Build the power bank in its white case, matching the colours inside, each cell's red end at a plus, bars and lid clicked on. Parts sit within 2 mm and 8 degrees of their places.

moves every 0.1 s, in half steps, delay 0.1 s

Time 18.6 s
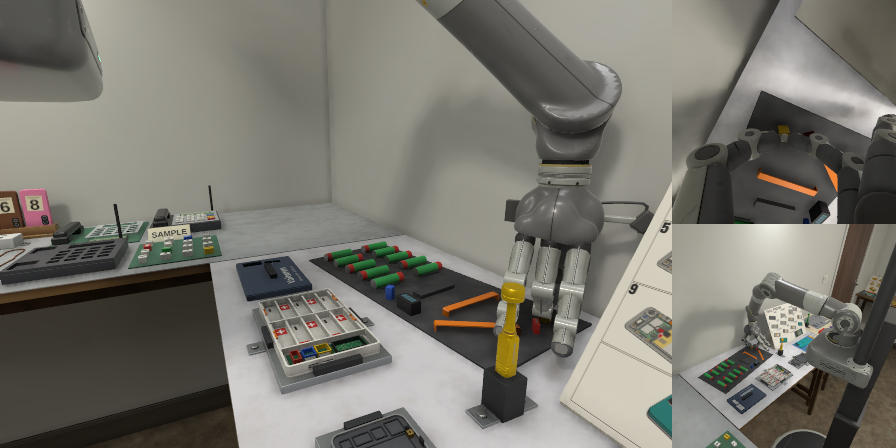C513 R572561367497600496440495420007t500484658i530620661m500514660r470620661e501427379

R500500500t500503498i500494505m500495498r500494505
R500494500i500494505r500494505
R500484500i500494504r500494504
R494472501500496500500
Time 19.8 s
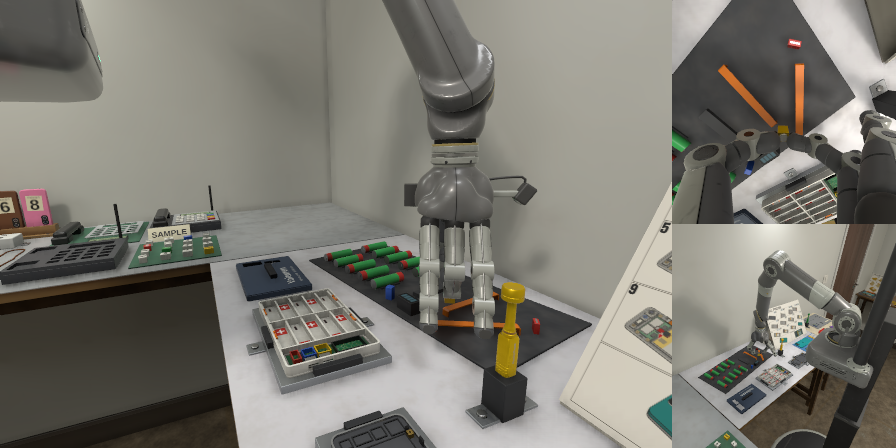C513 R530553367500600496486496401007t500483658i530605672m500513660r470605672e488395379

R373502450500458502500
R387502441500460502500
R409500441500466502500
R423500443500468502500
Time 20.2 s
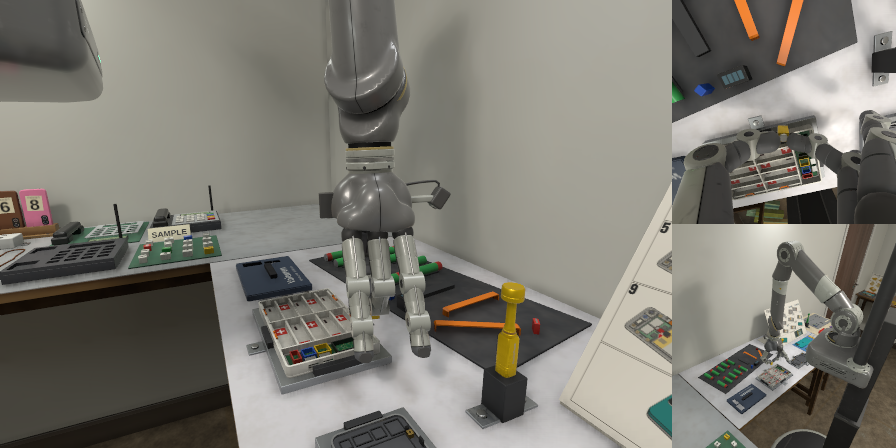C513 R505553355501600496516496401007t500483658i530605672m500513660r470605672e495386358

R434502451502468502500e530498422
R446502460502470502500e520504445
R466504474502480502500
R488506490500492502500
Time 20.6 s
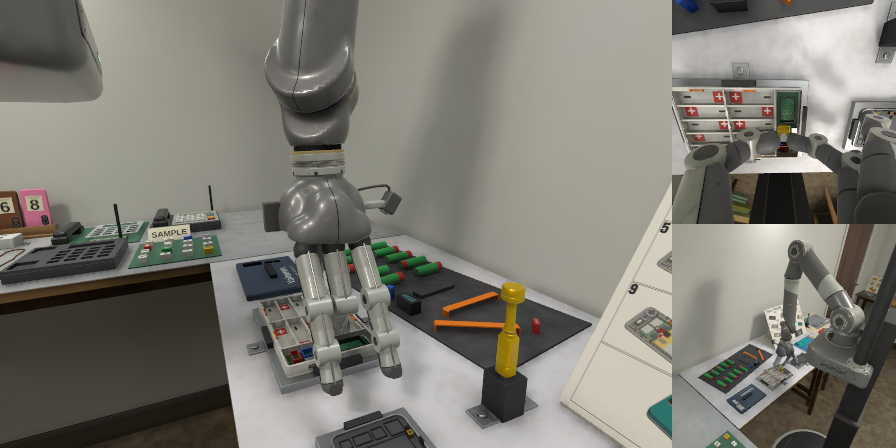C513 R493554347502600497537497407007t500483658i530605672m500513660r470605672e501386343

hold
hold
R498500500
hold
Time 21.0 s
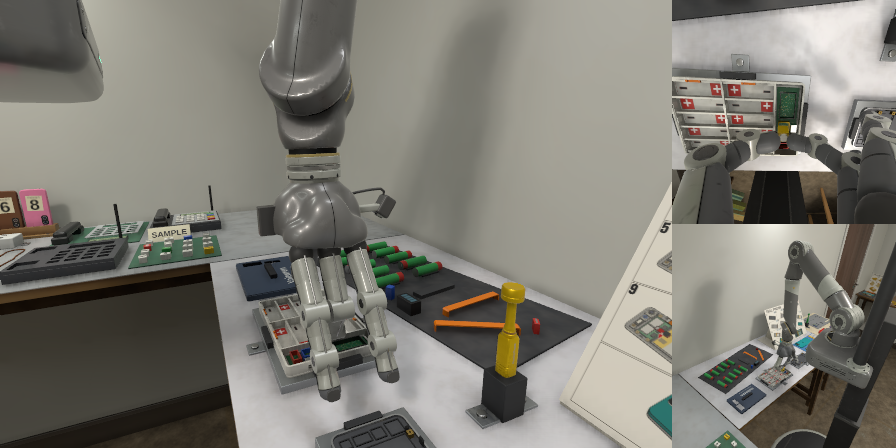C513 R493554347501600497538497407007t500483658i530605672m500513660r470605672e501387344

hold
R500504498
R498510498498500498500
R498512498
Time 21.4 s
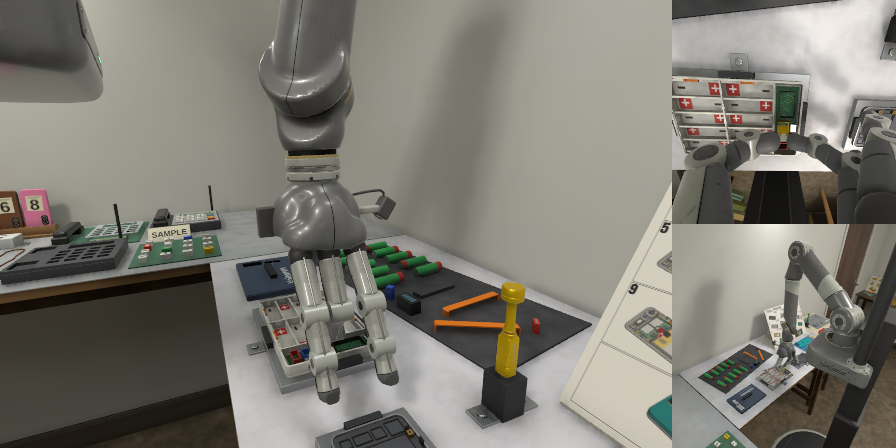C513 R493555346502600496538496407007t500483658i530605672m500513660r470605672e502388344

R500510500
R500508500
R500508500
R500508500
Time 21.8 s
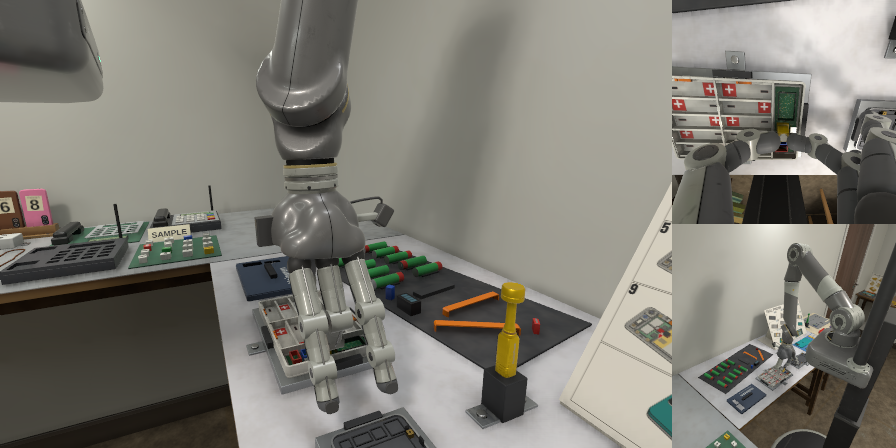C513 R493557346502600496538496407007t500483658i530605672m500513660r470605672e503390344

R500506500
R500504500
hold
hold
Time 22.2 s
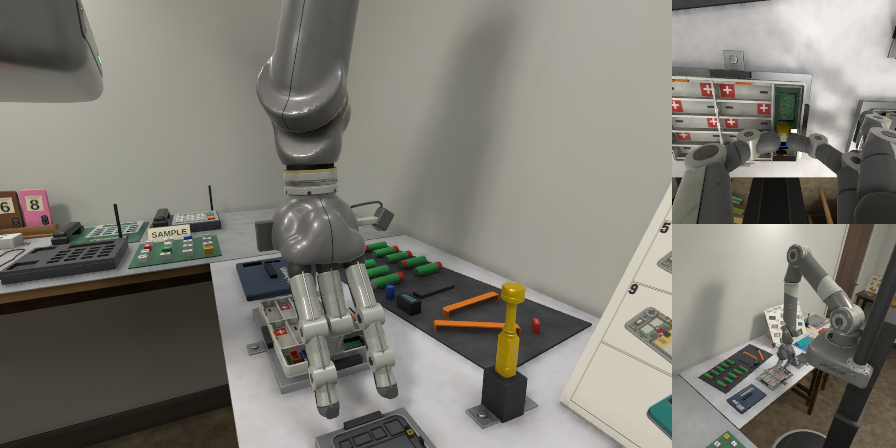C513 R493558346502600496538496407007t500483658i530605672m500513660r470605672e504391344

R500500500t500502499m500497499
R500498500t500501500m500499500
Rt500499500m500501500
R500498500t500497500m500503500
R500492500
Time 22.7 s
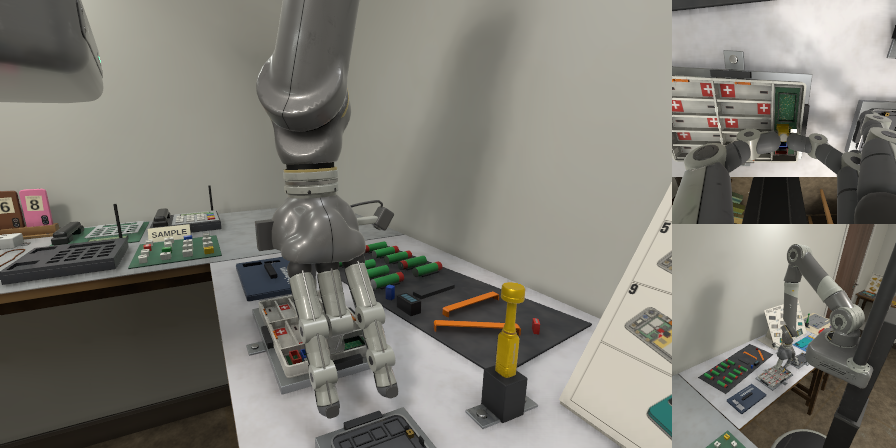C513 R493558346502600496538496407007t500483658i530605672m500514660r470605672e503391344

R502482502500498500500i500509494m500503500r500509494
R506478511500492500500i500513491r500513491
R516480525500486500500i500513491r500513491
R535488553498478500500i500511491r500511491
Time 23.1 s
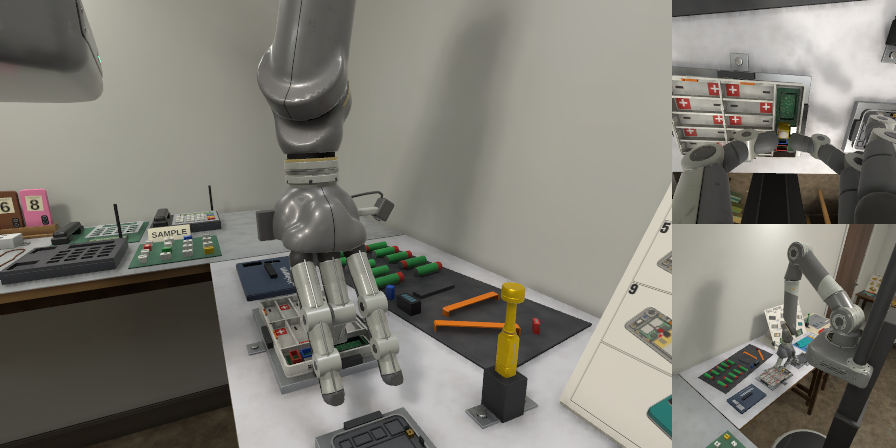C513 R494554348502600496542496409013t500481658i530614666m500517660r470614666e499386348

R552496581498470500500i500508493r500508493
R563500601498468500500
R568500608500468500500
R568498606500466500500
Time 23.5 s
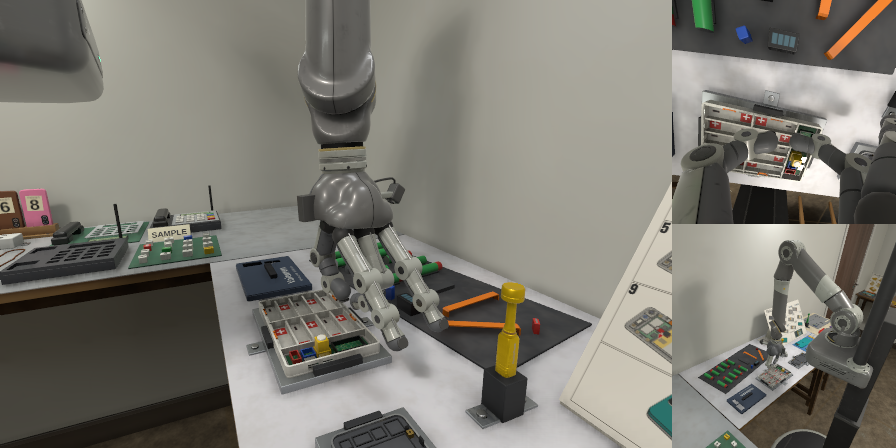C513 R506553367503600496561495421013t500481658i530623658m500517660r470624658e489387370

R563500599500466500500i500501499r500501499
R547508578500472498500
R530518548500478498500
R516522521500486498500
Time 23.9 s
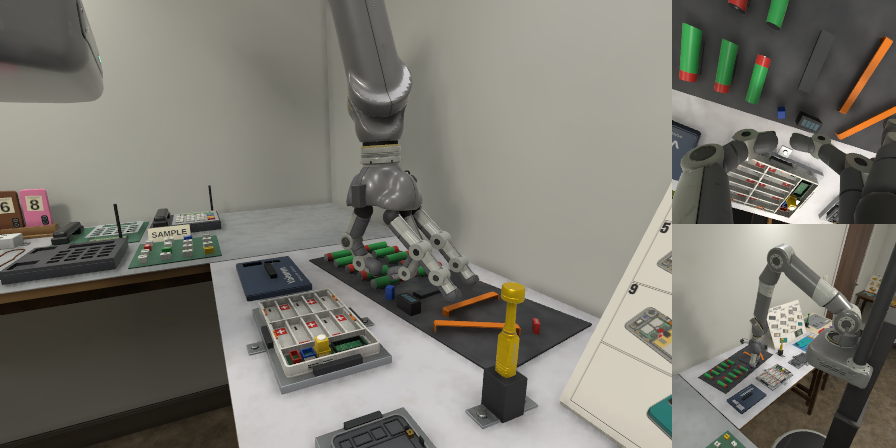C513 R518554386504600497578495437013t500481658i530624657m500517660r470625657e483393382

R505520505
R500512500
hold
hold
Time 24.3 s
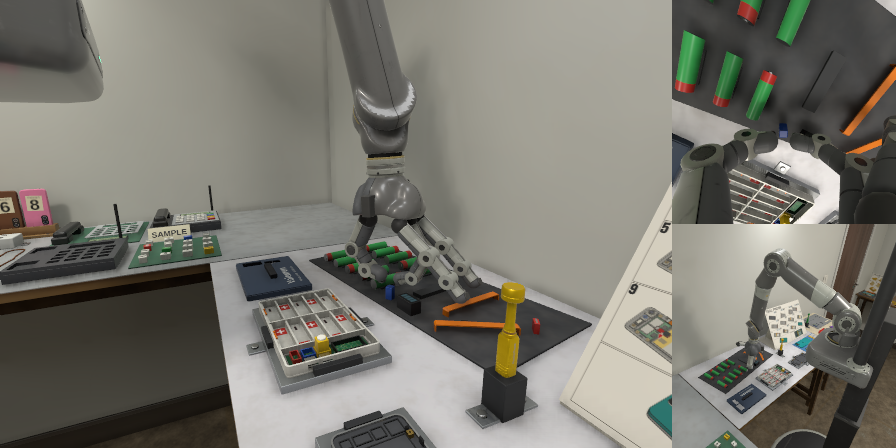C513 R520558388504600497580495441013t500481658i530625657m500517660r470625657e485396383

hold
R500500500
R500502500
R500508498500498500500
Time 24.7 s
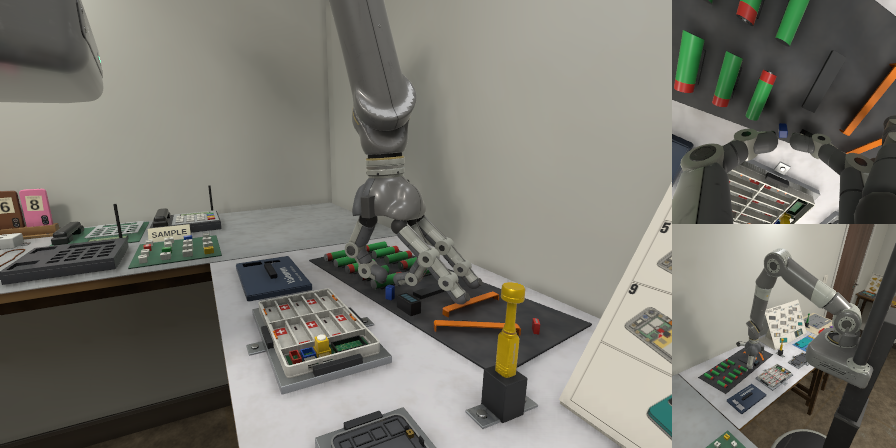C513 R520558388505600497580495440013t500481658i530625657m500517660r470625657e485396383

R500512498500496500500
R500510500
R500506500
hold
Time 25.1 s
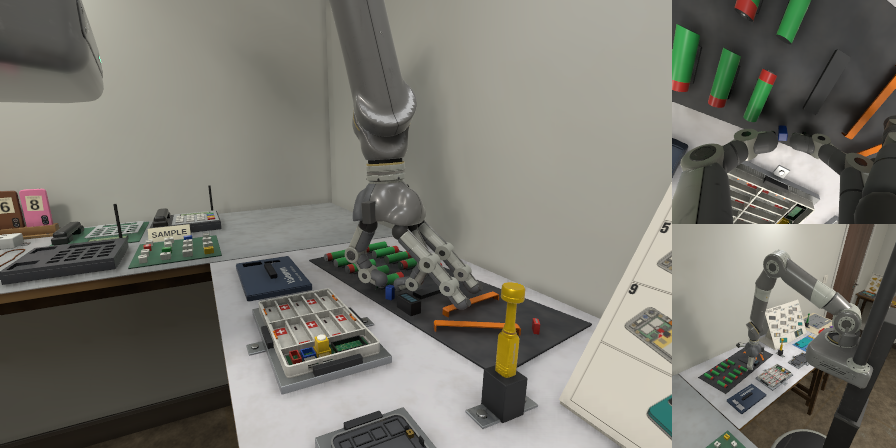C513 R520560387505600497581495442013t500481658i530625657m500517660r470625657e486397383

hold
Rt500503500m500497500
Rt500505500m500495500
Rm500495500
Rt500504500m500495500
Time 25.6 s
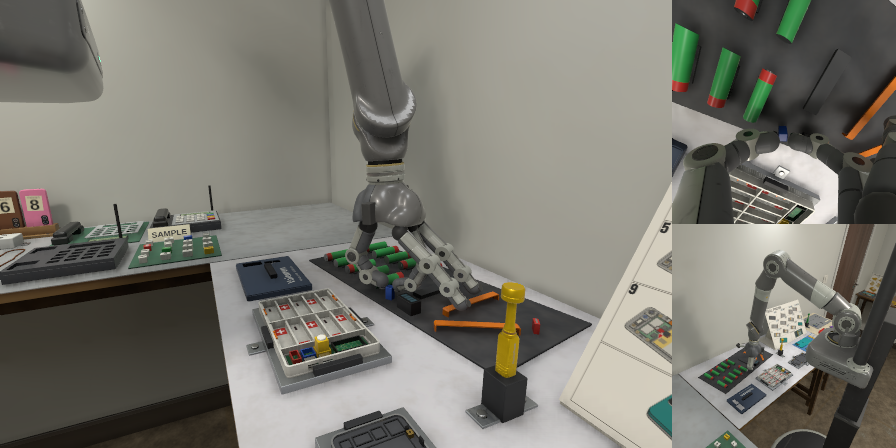C513 R520560387505600497581495442006t500484658i530625657m500513660r470625657e486397383

Rt500499500m500499500
Rt500500499i500497503m500497498r500497503
Rt500501498i500493506m500495497r500493506
R500500500t500503498i500493506r500493506
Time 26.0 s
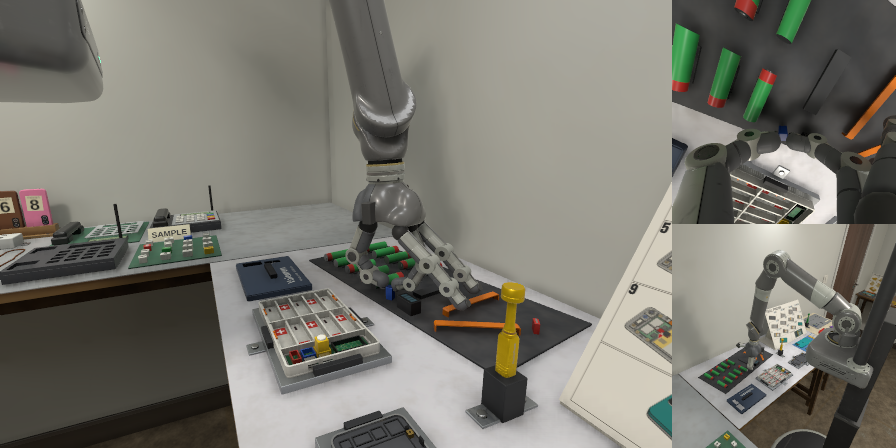C513 R520560387505600497581495442005t500484657i530622659m500512660r470622659e486397383

R500498500t500503499i500492506r500492506
R500492500i500492506r500492506
R500484500i500492506r500492506
R498466498500498500500i500492505r500492505
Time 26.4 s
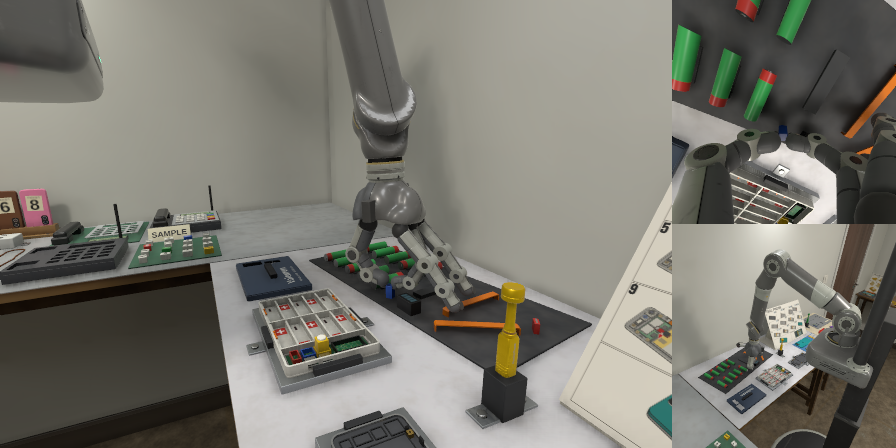C513 R520558387505600497581495442005t500484658i530613667m500512660r470613667e485396382

R497450495500494500500i500492505r500492505
R486450479500480502500
R469460456500464502500i500494504r500494504
R452478428500450502500
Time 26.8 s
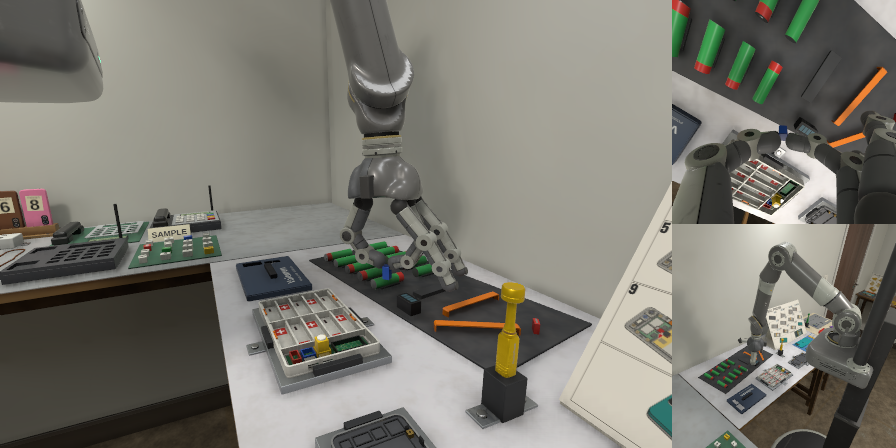C513 R517549384505600498587495452005t500484658i530605671m500512660r470605671e482388379

R436494407500442502500
R426500395500442502500
R424500395500442502500i500500499r500500499
R429500402502440502500
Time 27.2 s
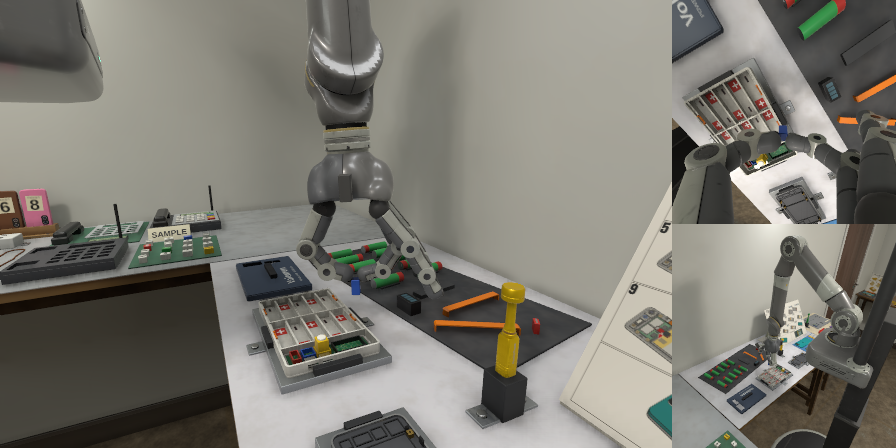C513 R500547360505600500600495500005t500484658i530601674m500512660r470601674e490380358

R435504411500442502500
R453514434500454502500i500499501r500499501
R470526462500468502500
R487528483498484502500
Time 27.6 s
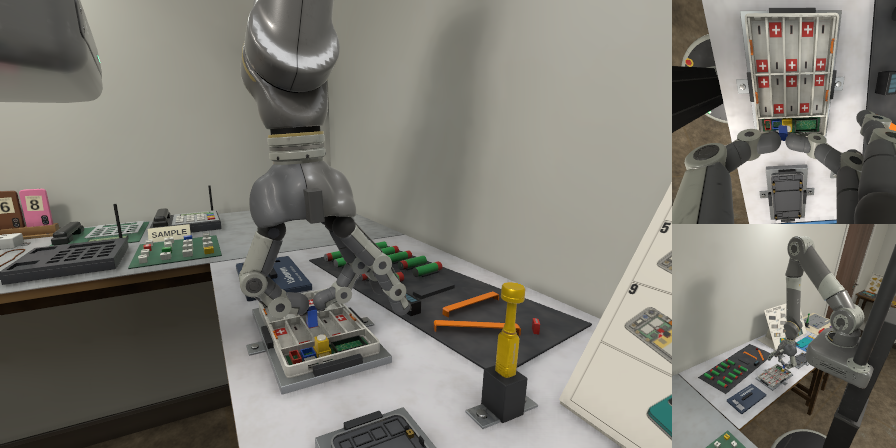C513 R489550346504600502593496536005t500484658i530601673m500512660r470601673e496383349

R497522493
R502512498500500500500
hold
R500500500
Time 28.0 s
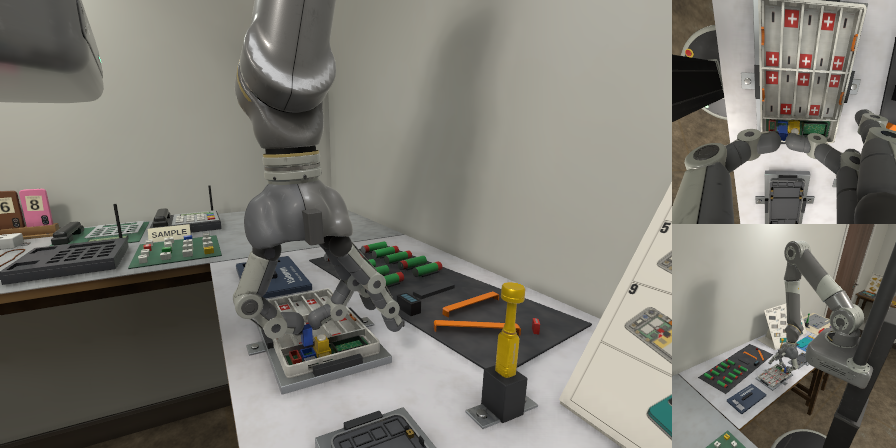C513 R489554345503600502592496538005t500484658i530600674m500512660r470600674e499387350

hold
Re496500511
R500504498
R501510496500500498500
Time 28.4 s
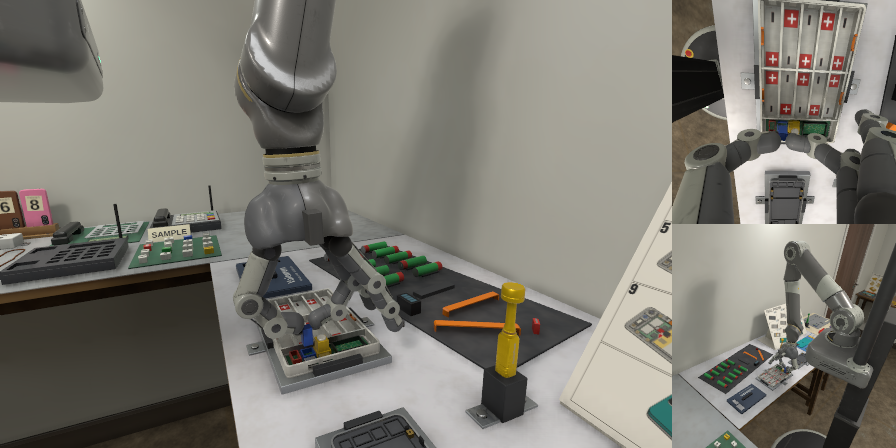C513 R489554345503600502592496538005t500484658i530600674m500512660r470600674e498387352

R500512498
R500510500
R500508500
R500508500
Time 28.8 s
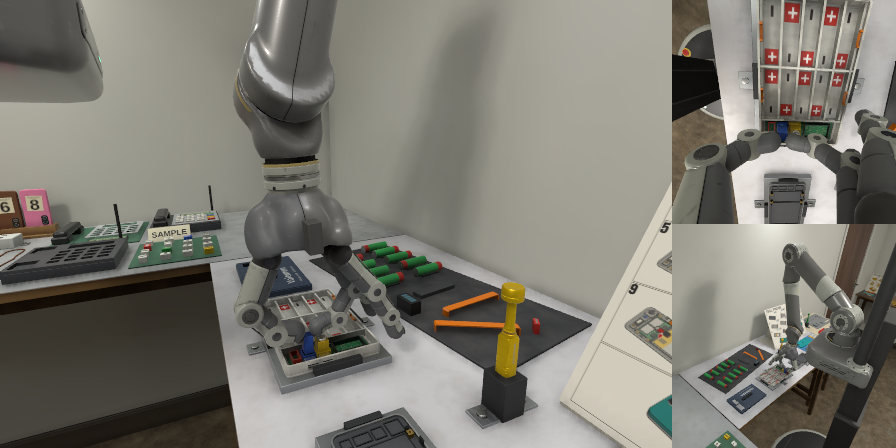C513 R489556345504600502592495538005t500484658i530600674m500512660r470600674e500390352

R500508500
R500506500
hold
hold
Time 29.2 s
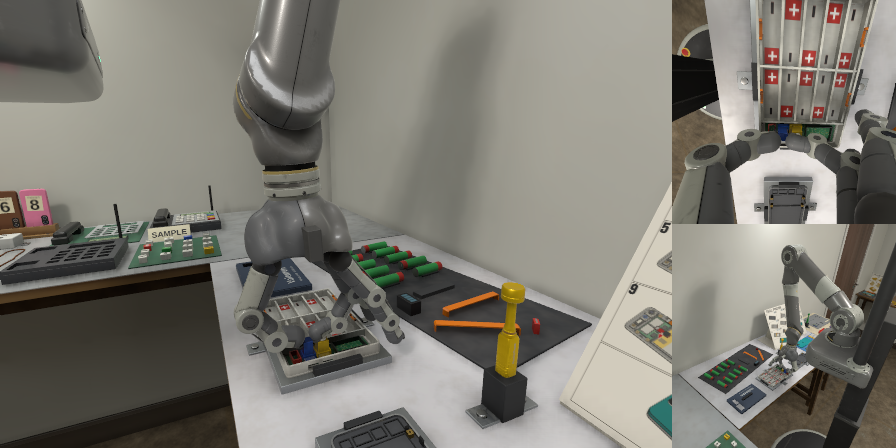C513 R489557345504600502592496538005t500484658i530600674m500512660r470600674e501391353

hold
Rm500497499
R500498500t500501500m500499500
Rt500499500m500501500
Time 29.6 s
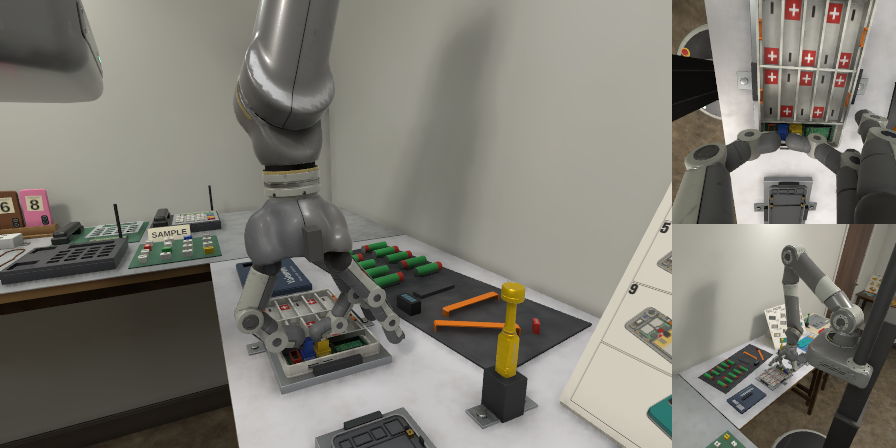C513 R489557345504600502592495538005t500484658i530600674m500512660r470600674e501391353

R500498500t500497500m500502500
R500490500t500496500m500504500
R502482500t500495500i500511493m500506500r500511493
R514482503500492500500i500516490m500505500r500516490
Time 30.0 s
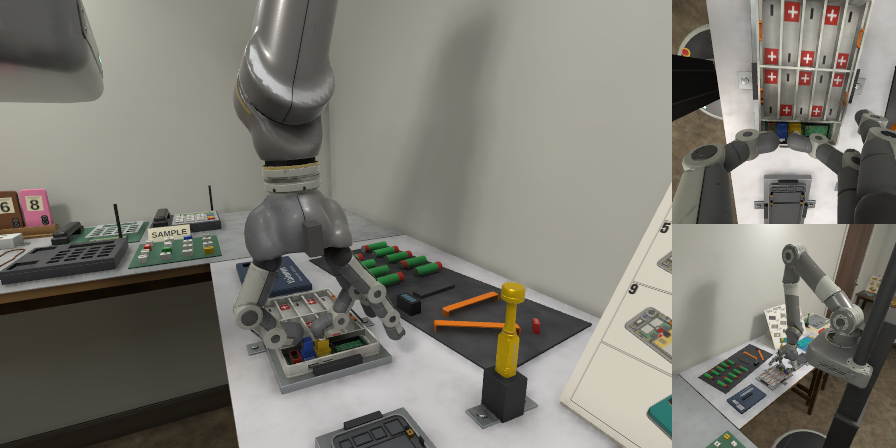C513 R489555345504600502592495538012t500481658i530602673m500516660r470602673e499388352

R531486506500484500500i500516489m500504500r500516489
R567492514500476500500i500514490r500514490
R598498522500468500500i500510492r500510492
R617500525500466500500
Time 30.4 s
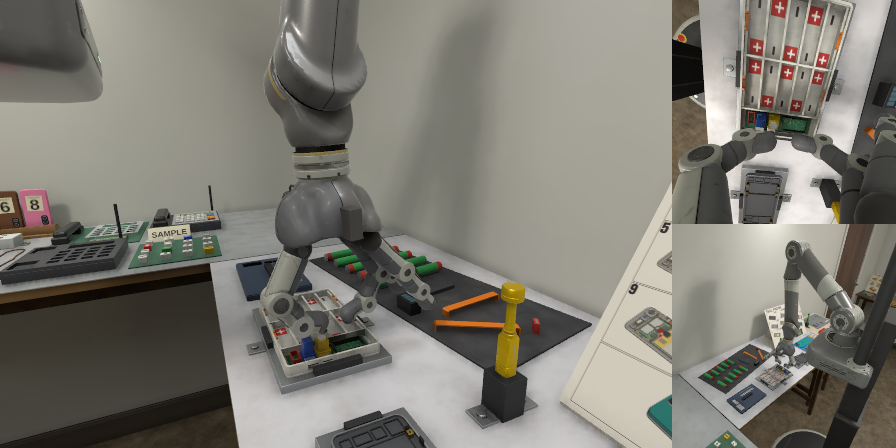C513 R500553347504600503586495551017t500479658i530620661m500519660r470620661e498386350

R628500525500466500500i500502498r500502498
R631500526502464500500i500503498r500502498
R631500526502464498500i500503497r500503497
R629500526500466498500i500502498
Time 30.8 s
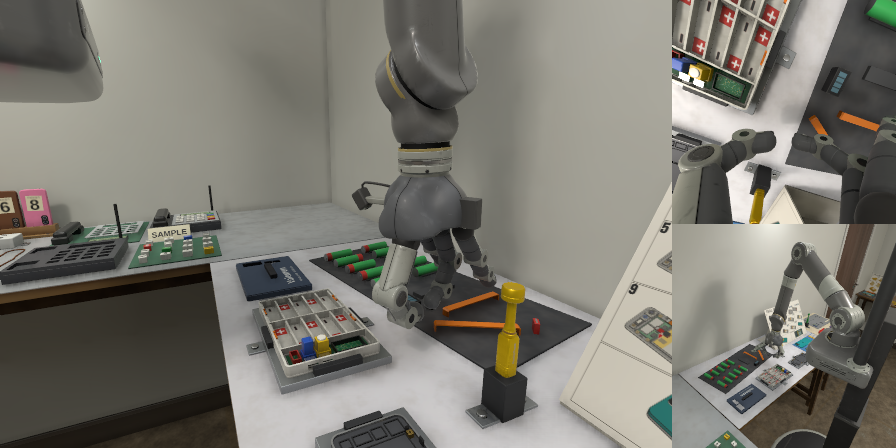C513 R532553354503600504566495575018t500478658i530623658m500520660r470622660e505390335

R627498527500466498500r500504496
R621500526500466498500
R608504522500466498500
R576516516502472498500r500504496
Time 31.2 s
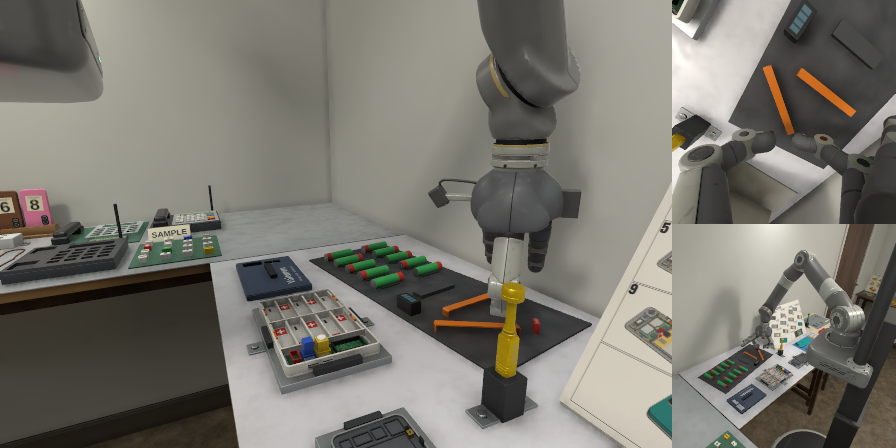C513 R559554359502600504543496590018t500478658i530625657m500520660r470622659e512402326

R545528510502480498500
R521528506500490498500r500503497
R506522503
hold
